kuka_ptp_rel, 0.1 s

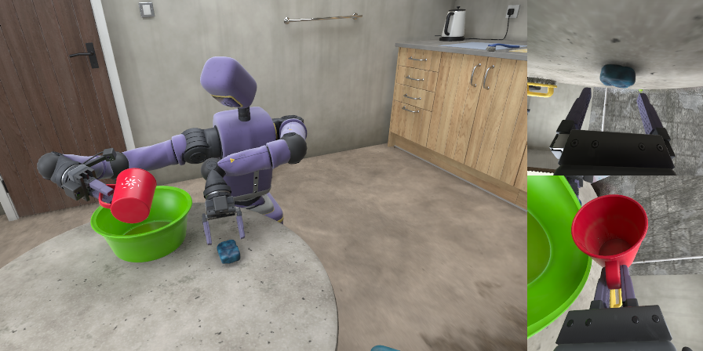R joints -13 80 63 76 141 -79 39, 400 -395 180, 70 68 -24, 27 6 96, 14. L joints 118 -15 -96 82 49 -87 -83, 464 -160 46, 76 -6 -65, 7 100 -1, 68. Torso joints 50. Camera 1130 -261 525, -86 27 -44, 32 95 -5

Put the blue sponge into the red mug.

R: PTP_REL {A1 -0.46, A2 5.57, A3 -1.54, A4 -3.89, A5 1.20, A6 0.61, A7 5.66}
R: GRIP(0.5)
L: PTP_REL {A1 -0.91, A2 -0.01, A3 -0.89, A4 -0.47, A5 -0.78, A6 0.81, A7 0.25}
